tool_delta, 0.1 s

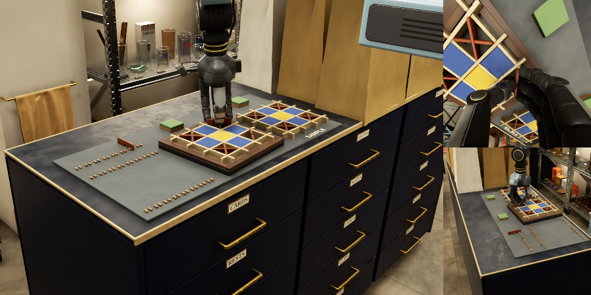R 3 505 1285, 6 100 6, -13 -5 99, 0, tips 0 -13 175, 30 11 178, 0 10 178, -30 8 178. Base. Camera 574, 1 42 91, 100 -2 0

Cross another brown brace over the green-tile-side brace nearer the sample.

R498500501500507500500t500521490i500489495m500490495r500487494 B500500500
